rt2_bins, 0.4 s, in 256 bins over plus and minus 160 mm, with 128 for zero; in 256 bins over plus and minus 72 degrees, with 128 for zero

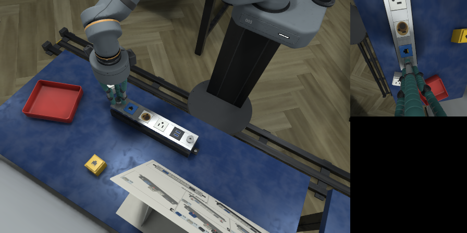R 607 -279 82, 1 0 -100, 83 56 1, 23. Camera 916 53 751, -46 -18 -87, -49 87 8

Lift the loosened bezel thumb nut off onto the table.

0 128 128 130 128 128 127 221
